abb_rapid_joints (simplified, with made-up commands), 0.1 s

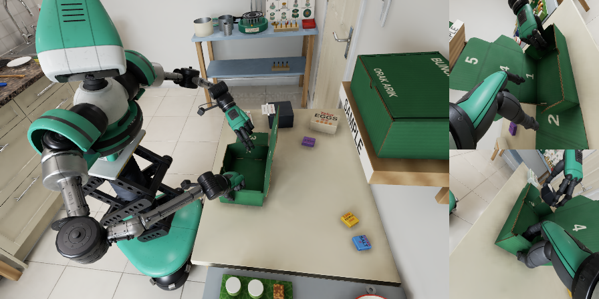R joints 73 54 -72 101 95 -52 -53, 521 -119 46, 19 3 -98, 7 100 4, 18, tips 16 32 123, 23 65 124, 6 65 125, -10 43 56, -22 42 51. L joints 51 51 -45 120 54 -57 -13, 534 105 113, 39 4 -92, -45 88 -15, 96, tips 15 11 123, 24 -103 125, 7 -105 125, -10 -41 66, -22 -39 59. Torso joints 191. Base. Camera 681 -636 784, -23 69 -69, 97 20 -11
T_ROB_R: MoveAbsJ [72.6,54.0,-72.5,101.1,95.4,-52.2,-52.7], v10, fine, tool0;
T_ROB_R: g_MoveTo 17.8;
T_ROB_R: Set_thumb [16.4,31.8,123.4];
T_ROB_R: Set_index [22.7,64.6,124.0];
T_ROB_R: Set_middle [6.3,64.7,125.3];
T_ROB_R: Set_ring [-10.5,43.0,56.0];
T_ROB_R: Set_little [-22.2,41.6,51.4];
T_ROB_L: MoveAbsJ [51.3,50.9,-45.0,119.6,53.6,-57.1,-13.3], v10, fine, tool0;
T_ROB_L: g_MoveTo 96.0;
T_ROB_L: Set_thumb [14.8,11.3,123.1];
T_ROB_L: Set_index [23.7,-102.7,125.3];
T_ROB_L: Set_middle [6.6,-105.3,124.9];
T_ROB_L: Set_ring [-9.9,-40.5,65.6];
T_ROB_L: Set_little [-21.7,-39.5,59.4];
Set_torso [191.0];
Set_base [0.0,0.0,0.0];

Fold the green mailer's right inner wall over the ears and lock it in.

T_ROB_R: MoveAbsJ [72.2,53.5,-72.8,100.3,95.7,-52.3,-53.1], v40, fine, tool0;
T_ROB_R: g_MoveTo 2.8;
T_ROB_R: Set_thumb [16.9,38.2,121.0];
T_ROB_R: Set_index [22.6,64.4,123.9];
T_ROB_R: Set_middle [6.7,63.6,125.3];
T_ROB_R: Set_ring [-9.5,42.0,57.1];
T_ROB_R: Set_little [-21.7,41.7,51.4];
T_ROB_L: MoveAbsJ [47.0,50.3,-42.2,122.5,45.1,-58.1,3.1], v200, fine, tool0;
T_ROB_L: Set_thumb [14.9,12.4,122.7];
T_ROB_L: Set_index [23.8,-106.1,123.8];
T_ROB_L: Set_middle [6.6,-106.7,124.6];
T_ROB_L: Set_ring [-9.9,-40.4,65.0];
T_ROB_L: Set_little [-21.5,-39.5,59.5];
